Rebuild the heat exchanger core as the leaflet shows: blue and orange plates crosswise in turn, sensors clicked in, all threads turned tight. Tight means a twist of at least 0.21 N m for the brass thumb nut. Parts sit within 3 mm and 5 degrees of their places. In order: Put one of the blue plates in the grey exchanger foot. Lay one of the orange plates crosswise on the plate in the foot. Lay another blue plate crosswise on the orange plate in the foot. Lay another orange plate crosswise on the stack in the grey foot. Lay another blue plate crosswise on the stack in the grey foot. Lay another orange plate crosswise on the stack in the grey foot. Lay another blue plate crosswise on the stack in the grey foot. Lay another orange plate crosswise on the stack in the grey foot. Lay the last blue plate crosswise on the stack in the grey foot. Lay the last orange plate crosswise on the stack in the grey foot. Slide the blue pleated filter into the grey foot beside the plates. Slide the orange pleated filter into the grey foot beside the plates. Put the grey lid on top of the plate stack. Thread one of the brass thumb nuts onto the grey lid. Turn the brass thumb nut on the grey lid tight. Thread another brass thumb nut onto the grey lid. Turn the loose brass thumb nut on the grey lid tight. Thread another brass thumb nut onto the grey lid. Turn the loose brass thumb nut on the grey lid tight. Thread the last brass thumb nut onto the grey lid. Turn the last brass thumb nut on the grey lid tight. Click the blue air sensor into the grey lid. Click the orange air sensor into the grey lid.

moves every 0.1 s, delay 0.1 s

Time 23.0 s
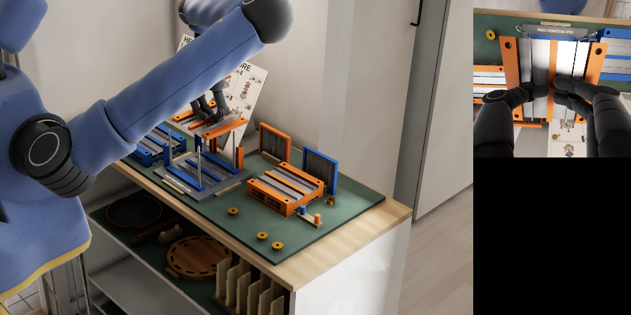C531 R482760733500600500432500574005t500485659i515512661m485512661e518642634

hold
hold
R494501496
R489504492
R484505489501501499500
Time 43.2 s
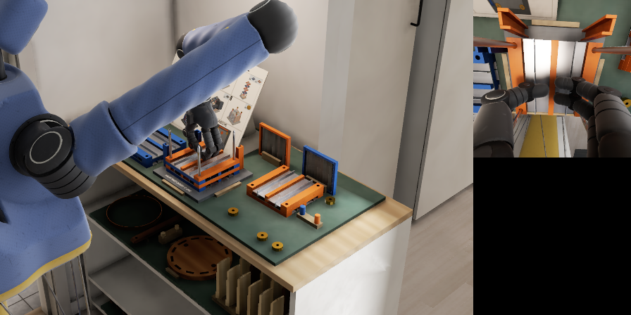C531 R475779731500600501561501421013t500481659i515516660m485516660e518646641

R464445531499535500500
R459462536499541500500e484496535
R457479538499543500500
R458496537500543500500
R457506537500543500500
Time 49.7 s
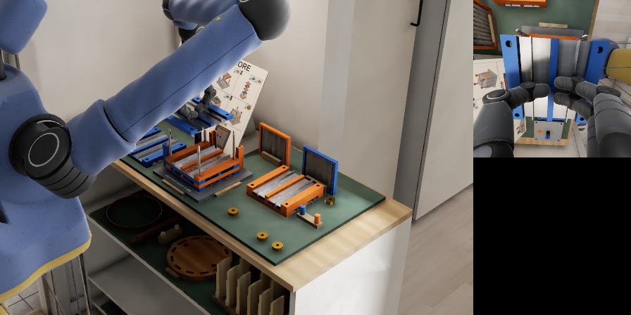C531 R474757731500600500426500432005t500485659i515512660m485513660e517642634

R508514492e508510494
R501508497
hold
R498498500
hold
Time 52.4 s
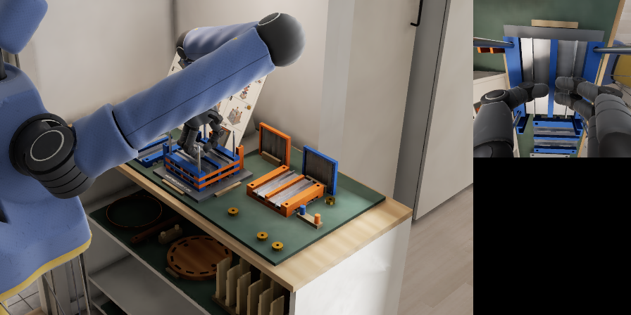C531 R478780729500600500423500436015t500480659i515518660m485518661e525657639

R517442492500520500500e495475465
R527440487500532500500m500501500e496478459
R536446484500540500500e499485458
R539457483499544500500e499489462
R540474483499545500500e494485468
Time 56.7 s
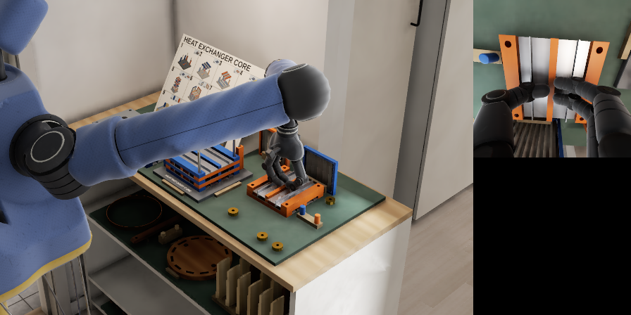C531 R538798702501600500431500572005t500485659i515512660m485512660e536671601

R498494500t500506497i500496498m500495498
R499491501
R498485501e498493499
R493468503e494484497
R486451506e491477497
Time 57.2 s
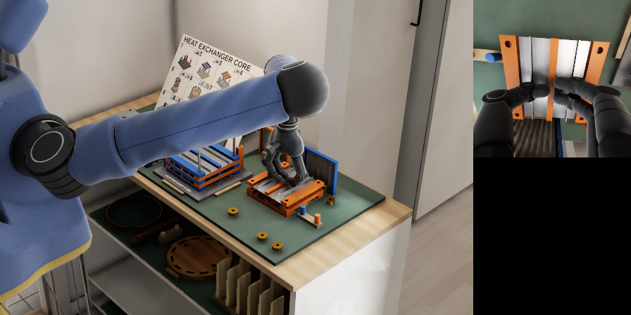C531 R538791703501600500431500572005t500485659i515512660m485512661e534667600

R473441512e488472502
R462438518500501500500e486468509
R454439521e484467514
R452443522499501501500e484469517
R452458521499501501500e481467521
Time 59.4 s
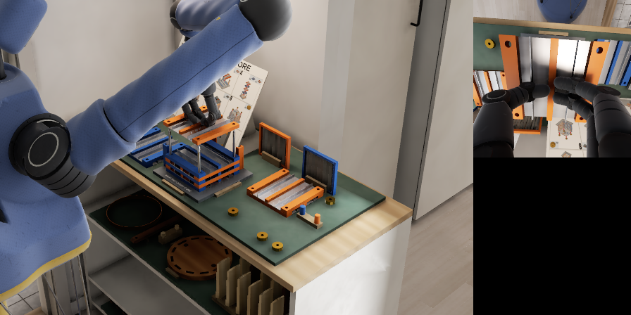C531 R476761729500600500432500574005t500485659i515512660m485512661e516640633

hold
hold
R499504499
R499509499
R499512499
R499513500
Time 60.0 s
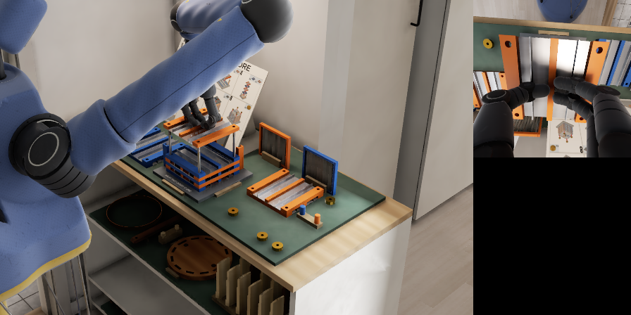C531 R476765729500600500432500574005t500485659i515512660m485512661e518642634

R499523500e507514508
R499534500e509519511
R499539499500501499500e510523513
R499536500e510523512
R498524500e508517507
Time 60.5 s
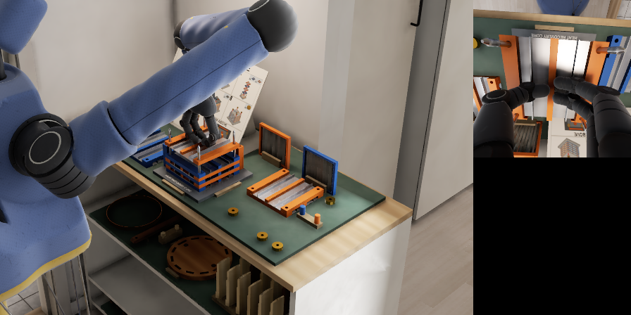C531 R477782729500600500433501574005t500485659i515512660m485512661e521651640

R498514500e505511504
R498505499
hold
hold
hold
R499499500t500503498i500498499m500497498
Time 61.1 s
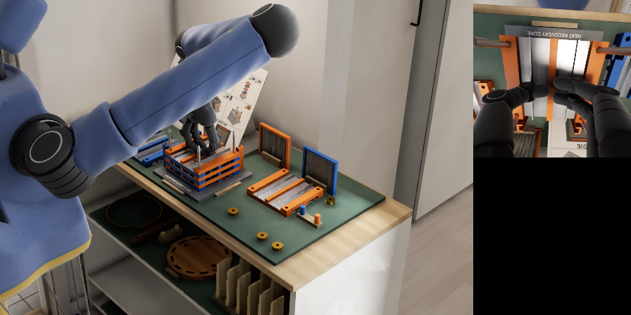C531 R477786729501600500433500574005t500485659i515512661m485512661e522654642

Rt500501500i500499500m500499500
R498493500t500498500i500502500m500502500
R497486501t500497500i500503500m500503500
R494483505t500495500i500506500m500506500
R488487510t500495500i500507500m500507500
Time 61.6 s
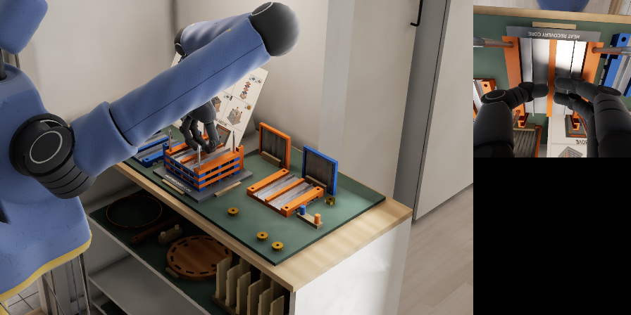C531 R476782730501600500433500574010t500482659i515514661m485514661e521652641

R475492521t500497499m500506499e489496526
R463497532m500503499e484497540
R455499539e480499549
R454499540e478502550
R453499541e476503550
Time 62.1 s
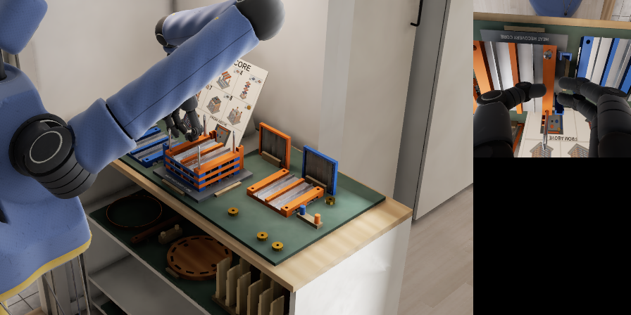C531 R458780746501600500433501574018t500479658i515520661m485520660e511650662

R454500540e475504548
R454505539e474509548
R457514537501501500500e476515546
R468529527e484523539
R480538517e493527530
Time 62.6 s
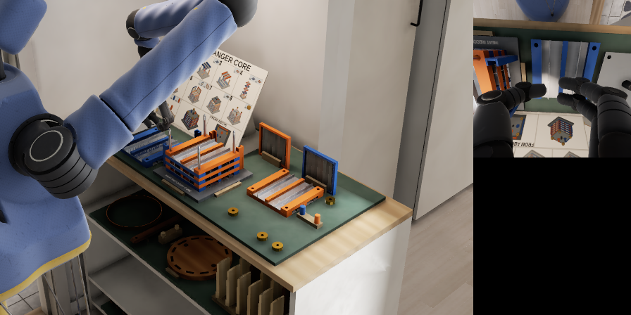C531 R435789765501600499434501575018t500479658i515520661m485520660e497655687

R491533507e501524517
R497520502e504515507
R500508499
R499501499
hold
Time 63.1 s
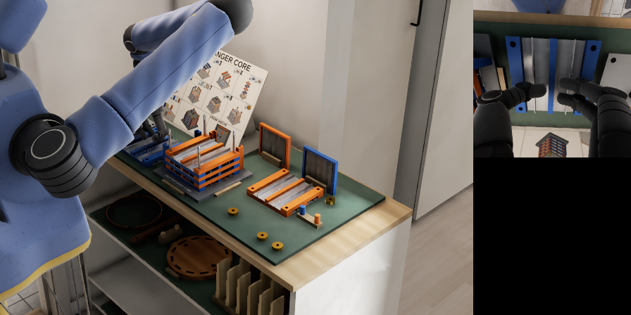C531 R434797766501600500434500575018t500479658i515520661m485520660e497661692

hold
R499505500500499501500
R499511500
R499512500
R498508500
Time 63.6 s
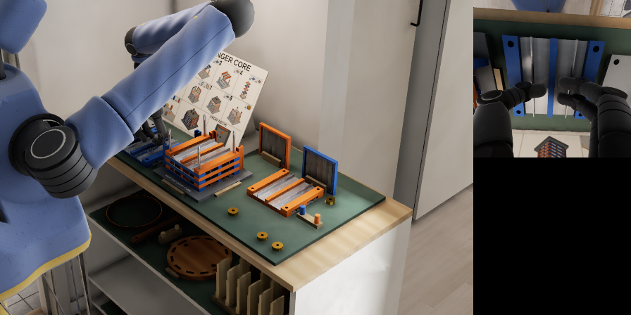C531 R434800766500600500433500574018t500479658i515520661m485520660e498664693

R498503500
hold
Ri500500499
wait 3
Rt500505500i500495500m500495500
hold
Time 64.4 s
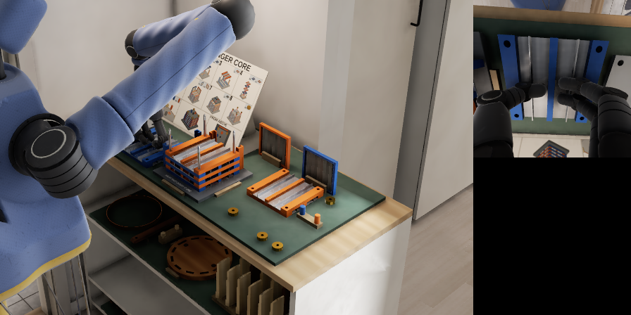C531 R434801766500600500433500574017t500480658i515519660m485519660e498665693

Rm500495500
Rt500503500i500495500m500495500
Rt500503500i500495500m500495500
Rt500503500m500495500
Rt500499500i500495500m500495500
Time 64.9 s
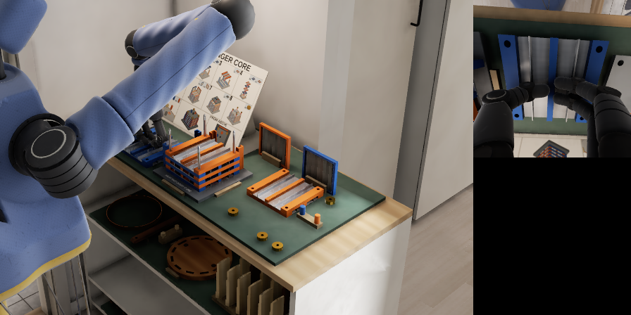C531 R434801766500600500433500574005t500484659i515511660m485512661e498665693

Rt500501499i500499499m500499499
Rt500503498i500498499m500498498
Rt500506496i500498497m500497497
Ri500497498
Rt500507497i500496498m500495498
R499498500
R499497500
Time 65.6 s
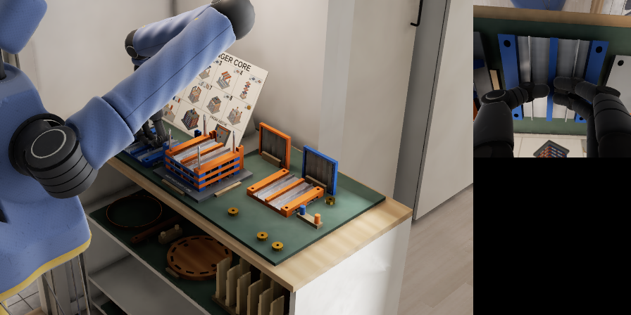C531 R434801766500600500433500574005t500485659i515512660m485512661e498665693

R499497500
R498496500
R498493500
R499488500
R501475499e498484491
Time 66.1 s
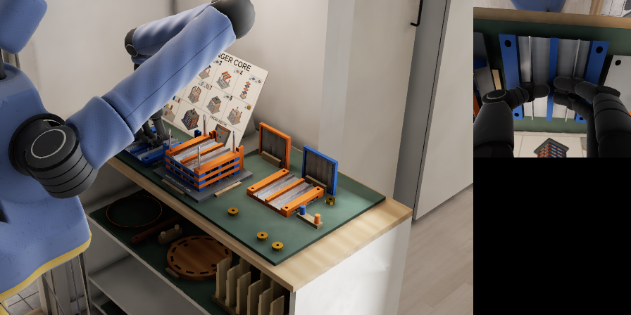C531 R434799766500600500433500574005t500485659i515512660m485512661e498663692

R503457496e498472482
R508442490e501465472
R515436484e506463462
R521435480499497500500e507463456
R523437479499492500500e504464455
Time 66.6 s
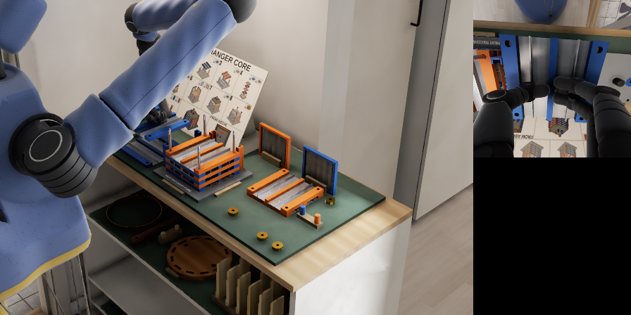C531 R440771760500600501432499573005t500485659i515512660m485512661e500645676

R523446479499482500500e502467457
R522463479499469500500e502474462
R522481479499459500500e503482468
R523493479499454499500e504487472
R524497479499453499500e504490473
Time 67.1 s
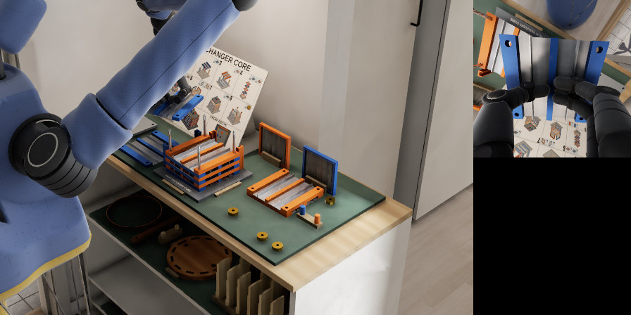C531 R454755748500600501401500516005t500485659i515512660m485512661e502632656

R522498479499453500500e504491474
R522498478499454500500e504491474
R522499478500454499500e504491474
R522499479500460499500e504494474
R522498479500470499500e505497474
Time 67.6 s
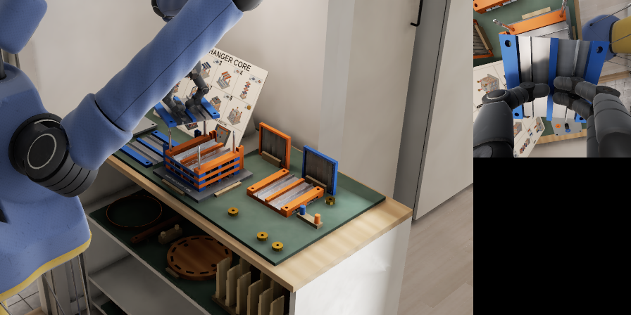C531 R466755738500600500416500446005t500485659i515512660m485512661e503627641

R522501479500482500500e507500476
R521506480
R516511484
R510515490499500499500
R504512496
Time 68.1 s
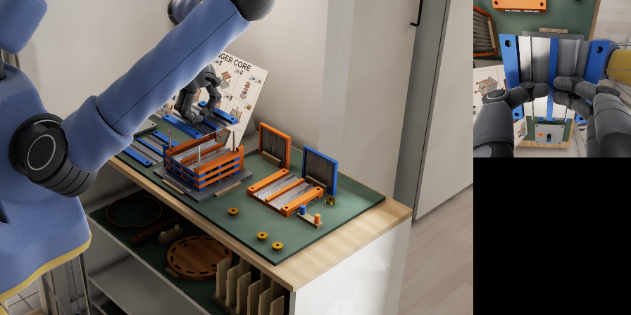C531 R476759729500600500426500433005t500485659i515512660m485512661e508629632

R500505499
hold
hold
hold
R498504500
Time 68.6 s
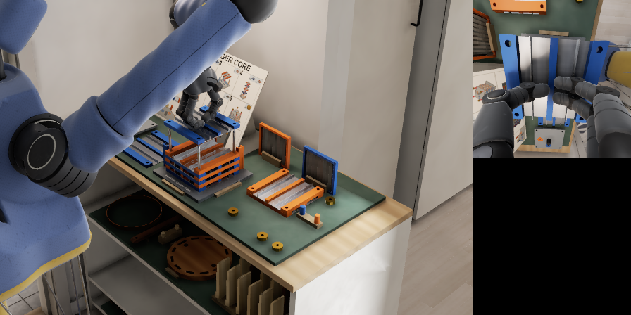C531 R476761729500600500426500433005t500485659i515512660m485512661e509630632

R498510500
R498512500
R498512500
R498519500e507511507
R499528500e509516511
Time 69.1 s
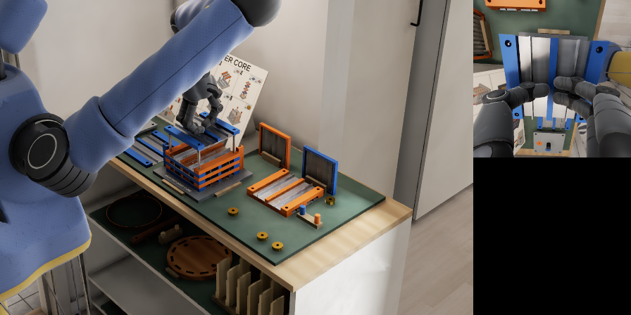C531 R476768729500600500426500433005t500485659i515512660m485512661e511634636

R499533500e511519512
R498531500e511519512
R498522500e508514508
R498512499e506509504
Re504505500
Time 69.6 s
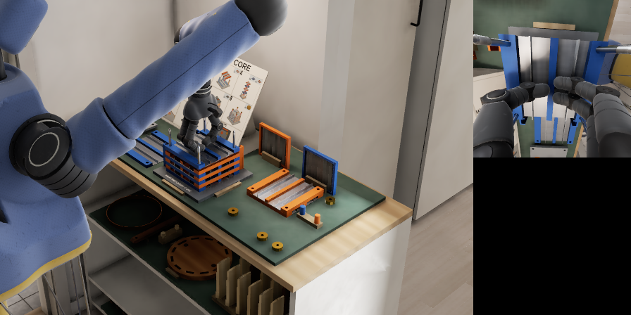C531 R476783729500600500426500433005t500485659i515512660m485512661e515641642

R498499500
R499499500
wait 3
R498499500t500503498i500497499m500497499
Rt500501500i500499500m500499500
R498494500t500498500i500502500m500502500
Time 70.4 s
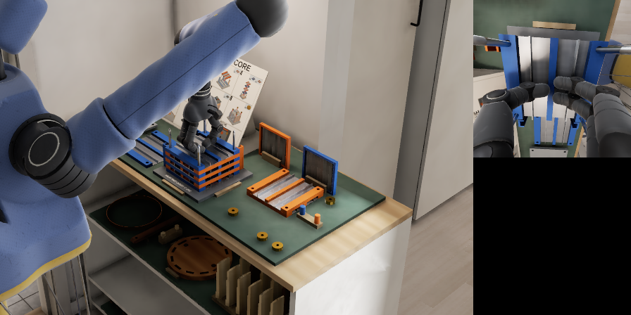C531 R476783729500600500426500433005t500485660i515512661m485512661e515642642

R499486500t500497500i500503500m500503500
R503469498500503500500t500495500i500505500m500506500e495486482
R510454495500508500500t500495500i500507500m500507500e493479472
R525447489500518500500t500497499m500506499e496481460
R539451482500529500500m500503499e501488453
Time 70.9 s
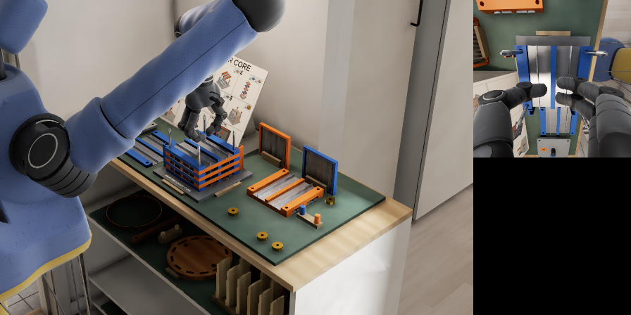C531 R481766726500600500418500443017t500479659i515518661m485519661e512634630

R550467478500536500500e507500454
R555484476499539500500e511508461
R556499476499540500500e515516468
R555508476499540500500e516520472
R555525475499540499500e520528477
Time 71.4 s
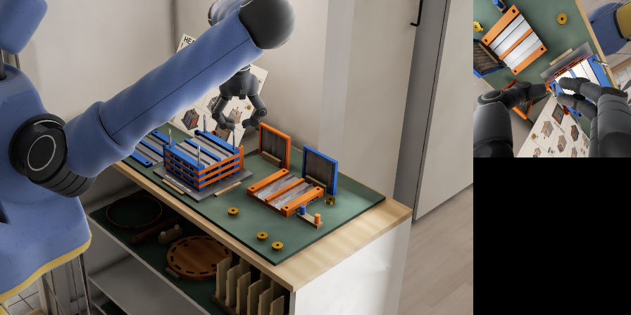C531 R513760713499600501401499515018t500479659i515520661m485519660e518638609

R555541475499540499500e524537482
R554554476499539499500e526543485
R550560478499536499500e524543489
R536559483500527498500e520539495
R520553489500517498500
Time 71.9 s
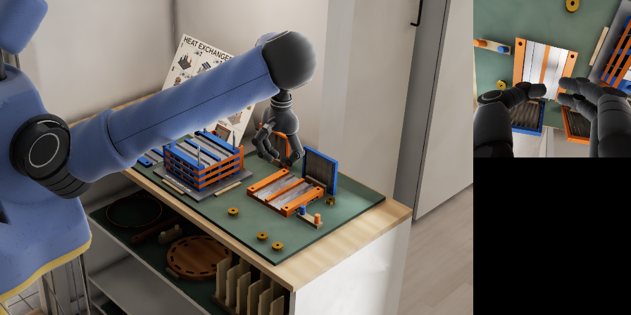C531 R536785704499600500425499566018t500479659i515520661m485519660e530657602

R507537495
R501522498e510523500
R499508500500500499500e506514499
Re503508499
hold
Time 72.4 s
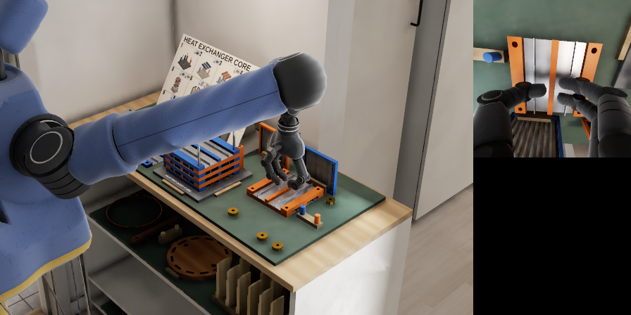C531 R539796702500600500430500571018t500479659i515520661m485520660e533666602

R498499500
R498500500
R498505500500501499500e506514498
R498510500e509523497
R499511500500501500500e508521498
R499508500
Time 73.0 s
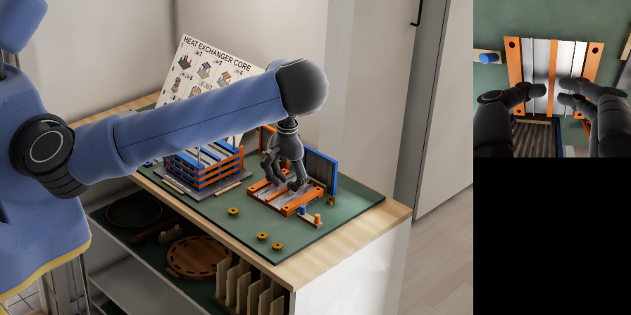C531 R538800702500600500430500572018t500479659i515520661m485520660e536672601

R498503501
hold
hold
R499499500
hold
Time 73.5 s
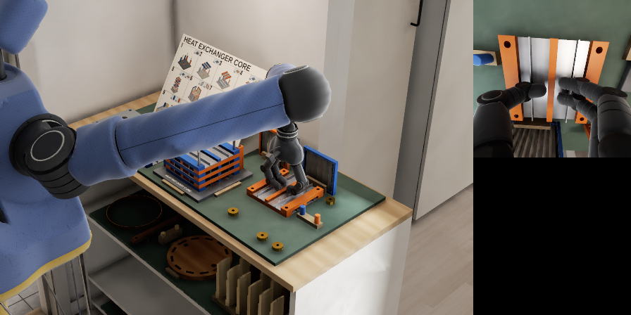C531 R538801702500600500430500572018t500479659i515519660m485519660e536673601

hold
Rt500506500i500495500m500495500
hold
Ri500495500m500495500
Rt500504500i500495500m500495500
Rt500498500i500495500m500495500
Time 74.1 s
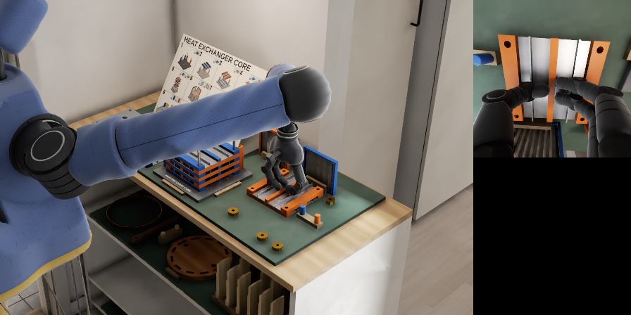C531 R539801702500600500431500572006t500485659i515513660m485514660e536673601

Rt500498500i500498500m500499500
Rt500501499i500499499m500499499
Rt500503498i500499498
R499498500m500499499
Rt500503499i500498499m500498499
R499497500t500503499
R499496500i500497499
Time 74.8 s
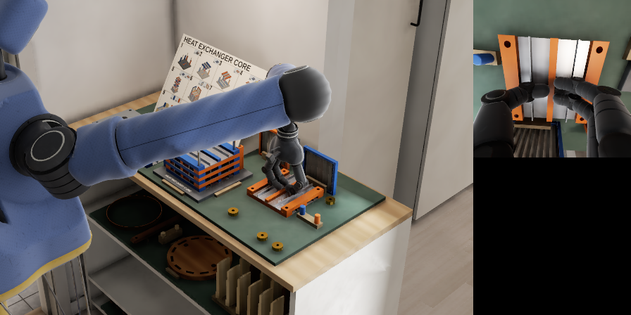C531 R539801702500600500431500572005t500485658i515512660m485512660e536673601

Rt500504498m500497499
R498496500i500496499
R498493500t500505497i500496498m500496498
R499487500t500506497i500495498m500495498
R495475502
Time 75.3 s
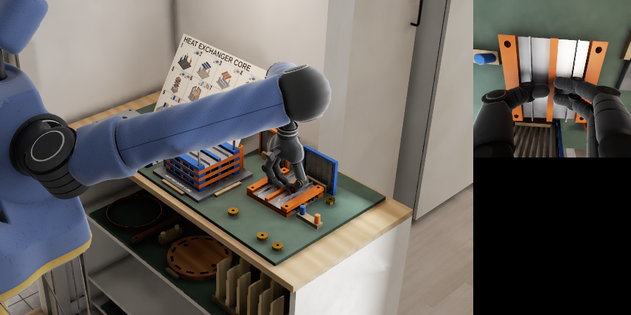C531 R539797702500600500431500572005t500485659i515512660m485512660e536672601

R489457504e492480497
R478441510e488471501
R466435516500501500500e486467507
R457434520e485466513
R453436521499501500500e483466516
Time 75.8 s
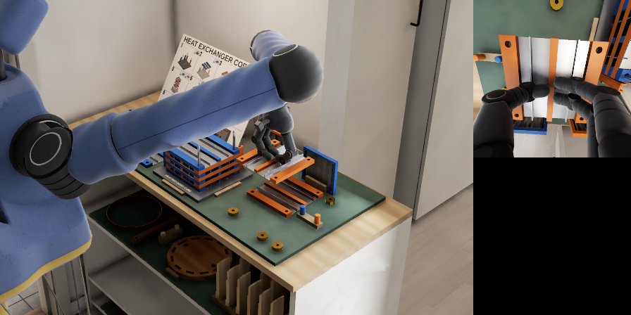C531 R523768709501600501431500573005t500485659i515512660m485512660e529657602

R452447522e479462519
R452464521499501501500e478462522
R452479521e484473525
R452491521500501501500e491488526
R453497522e494495528
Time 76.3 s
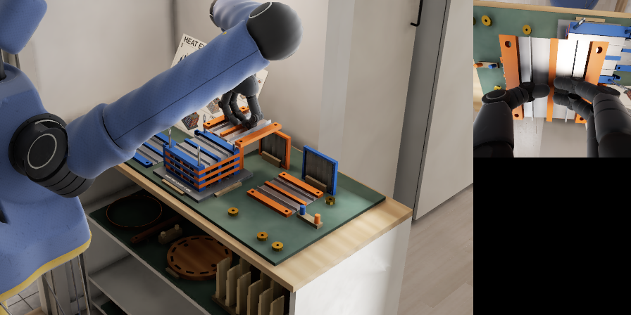C531 R499755719501600500433501574005t500485659i515512660m485512660e520640614

R453499521e494496529
R453501521e495498530
R454506520e496501531
R463512515e499505527
R476515510e502509520
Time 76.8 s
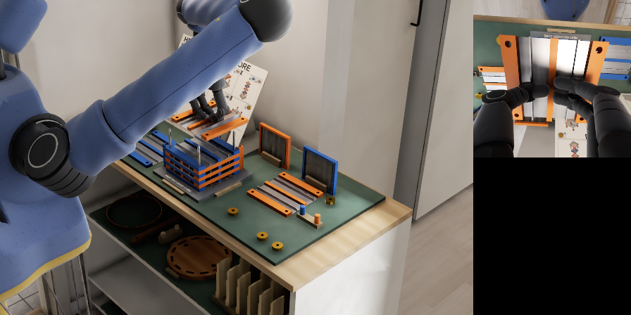C531 R478758729501600500433501574005t500485659i515512660m485512660e516639630

R488512505e504509510
R495506501
hold
hold
hold
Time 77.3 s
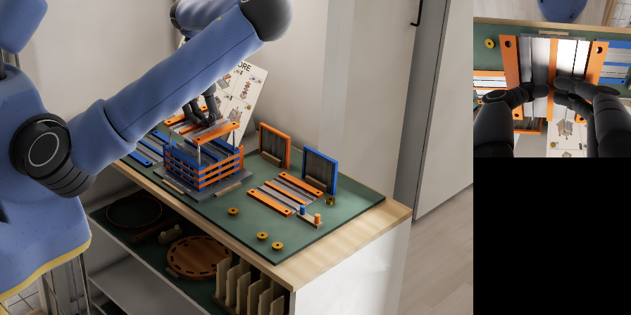C531 R476761729500600500433500574005t500485659i515512660m485512660e517640633

R498504501500501500500
R499511500
R499515500
R499518500
R498527500e507516509
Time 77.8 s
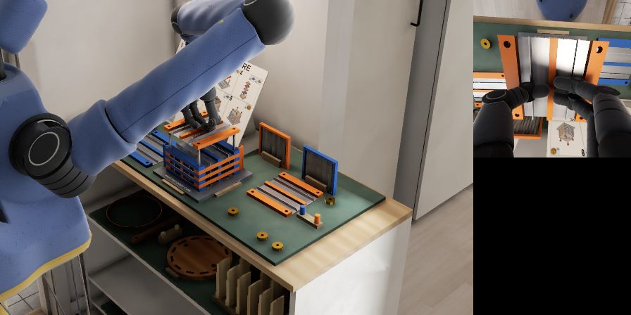C531 R476767729500600500433500574005t500485659i515512660m485512660e519644635

R498535500e509520512
R498529500e508518510
R499515500
R498505500
hold
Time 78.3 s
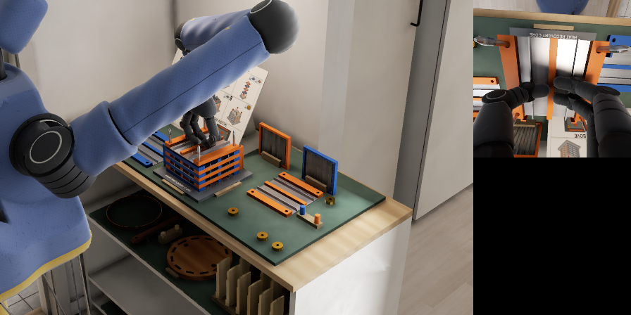C531 R476780729500600500433500574005t500484659i515511660m485512660e521651639

hold
hold
R499500500t500503498i500498499m500498499
R499499500t500501500i500499500m500499500
R499494500t500498500i500502500m500502500
R498486501t500497500i500503500m500503500
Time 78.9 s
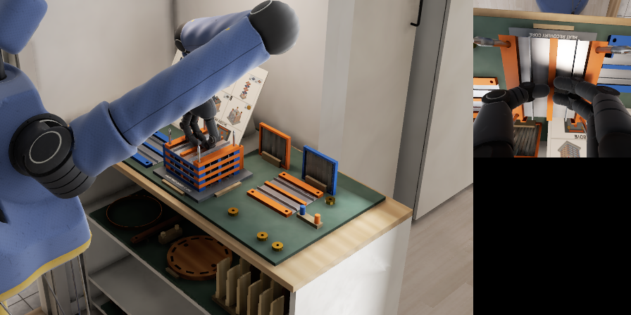C531 R476780729500600500433500574005t500484659i515512661m485512660e521651639

R495472503500499500500t500495500i500506500m500505500
R490463507500496500500t500495500i500507500m500507500e488479497
R480468516500486500500e482478511
R470480526499476499500t500499499
R464491532499466499500
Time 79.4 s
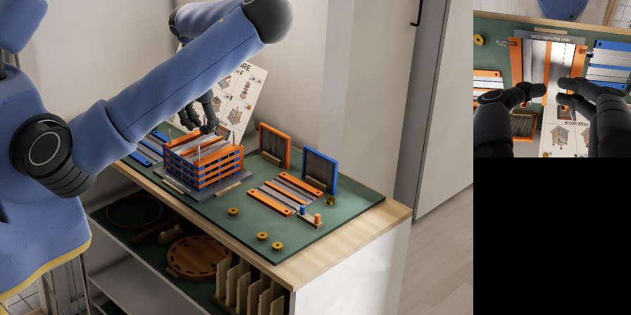C531 R471766734500600501423500564018t500479659i515519660m485519660e514641643

R461497534500459500500e478491540
R461500533500456501500e477492539
R461503532500456500500e475494540
R461515533500457500500e476501544
R461529533500457500500e476509549
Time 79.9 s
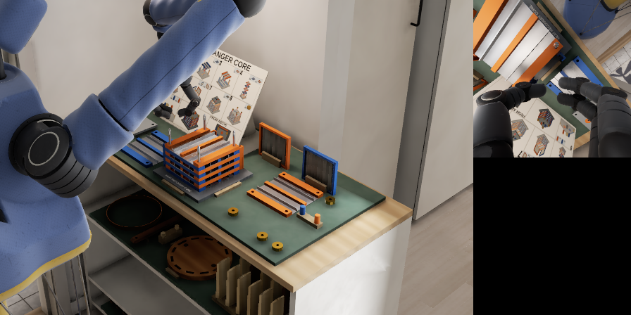C531 R451766751501600500400501495019t500479658i515520660m485520660e499637666

R463544532501458500500e478519553
R465554530501461500500e480526553
R474556521501471501500e488531545
R484551512501483501500e495531533
R494535504502493500500
